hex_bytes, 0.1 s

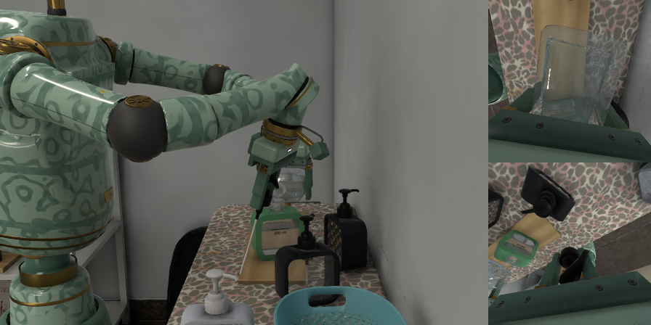R 22 308 1059, -27 95 15, -44 2 -90, 33. L 84 380 1345, 3 100 7, 96 -1 -27, 95. Base. Camera 1260, -1 22 98, 100 3 0

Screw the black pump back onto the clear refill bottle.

7F97F77F17F67FD7E5C897FC7F97F38147828003CB800800800
